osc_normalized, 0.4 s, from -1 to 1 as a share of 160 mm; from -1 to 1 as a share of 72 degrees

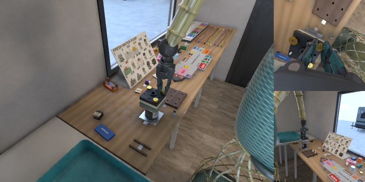R 537 47 193, 0 0 -100, -96 -27 0, 21. Base. Camera 193 676 744, 50 -60 -63, -77 -64 0

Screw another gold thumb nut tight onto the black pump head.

[0.000, 0.000, 0.000, 0.000, 0.000, -0.005, 0.44, 0.000, 0.000, 0.000]
